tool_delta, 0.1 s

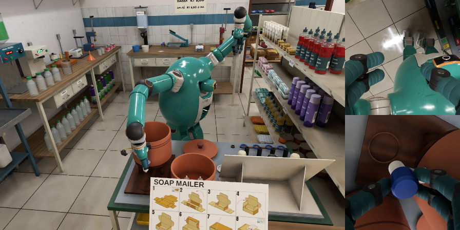R -154 692 832, 4 94 33, -28 -30 91, 23, tips 0 -20 144, 12 21 147, -12 20 147. L 409 355 1521, 0 100 0, -60 0 -80, 43, tips 0 31 145, 12 -30 146, -12 -30 146. Base. Camera 1666, -2 47 88, 100 4 0

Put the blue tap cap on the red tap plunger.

R501502502499500500485t500506499i500493498m500494498 L500500500500500500501t500501501i500499501m500499501 B500500500
